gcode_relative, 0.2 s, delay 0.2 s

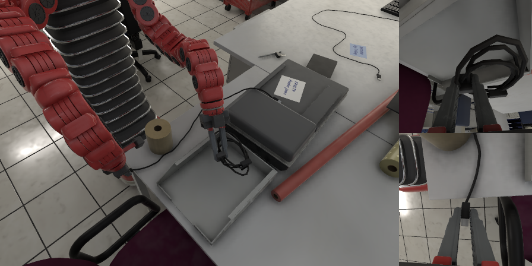R 563 -261 36, -22 18 -96, 95 -17 -25, 14. L 761 -30 111, 57 -27 -78, 42 91 0, 19. Camera 981 -352 730, -42 43 -80, 69 72 2

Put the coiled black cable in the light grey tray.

T1 G91 G1 X0.0 Y0.0 Z0.0 A0.0 B0.0 C0.0 S0.1
T2 G91 G1 X-0.4 Y0.0 Z-6.3 A0.0 B0.0 C0.0 S0.4
